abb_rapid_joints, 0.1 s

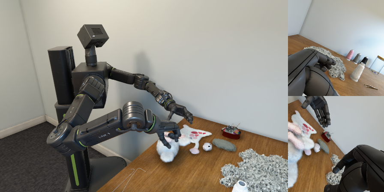R joints -40 63 70 100 101 -69 -48, 389 -557 146, 37 -9 -93, 83 49 28, 14, tips 12 21 105, 13 58 105, 5 37 62, -8 34 56, -17 32 50. L joints 76 -15 -89 63 32 -9 117, 472 -375 137, -31 -90 -30, -92 36 -14, 81, tips 13 11 103, 18 -88 104, 3 -90 105, -11 -90 102, -24 -88 86. Torso joints 543. Camera 221 -1095 537, 11 93 -35, 99 -13 -1
T_ROB_R: MoveAbsJ [-40.5,63.4,69.5,100.5,100.8,-69.5,-48.0], vmax, fine, tool0;
T_ROB_R: g_MoveTo 14.1;
T_ROB_R: Set_thumb [12.2,20.8,104.9];
T_ROB_R: Set_index [12.7,58.3,105.4];
T_ROB_R: Set_middle [5.1,36.7,62.2];
T_ROB_R: Set_ring [-8.1,34.3,55.5];
T_ROB_R: Set_little [-17.5,32.4,50.2];
T_ROB_L: MoveAbsJ [76.4,-15.0,-89.3,63.1,32.1,-9.3,117.4], vmax, fine, tool0;
T_ROB_L: g_MoveTo 80.6;
T_ROB_L: Set_thumb [12.7,10.8,103.1];
T_ROB_L: Set_index [17.7,-88.4,104.5];
T_ROB_L: Set_middle [3.0,-90.2,105.4];
T_ROB_L: Set_ring [-10.6,-90.4,102.2];
T_ROB_L: Set_little [-23.7,-88.2,85.5];
Set_torso [542.6];

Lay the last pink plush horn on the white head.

Stop;
